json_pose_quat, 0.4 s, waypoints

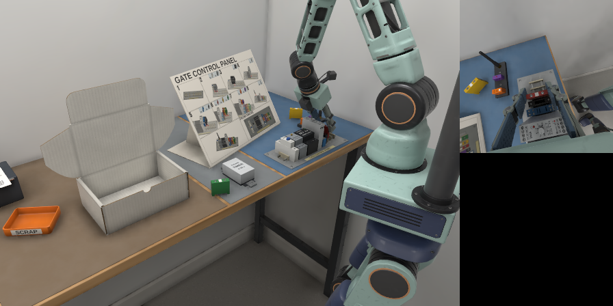R 303 -290 69, -16 -52 -84, -95 30 -1, 48. Base. Camera -66 886 617, 47 -73 -49, -84 -54 0
{"arm": {"position": [0.303, -0.290, 0.069], "rotation": [0.227, 0.567, -0.773, 0.171], "gripper": 0.048}, "base": [0.000, 0.000, 0.000]}

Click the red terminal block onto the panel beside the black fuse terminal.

{"arm": {"position": [0.303, -0.290, 0.053], "rotation": [0.226, 0.570, -0.770, 0.173], "gripper": 0.039}, "base": [0.000, 0.001, -0.001]}
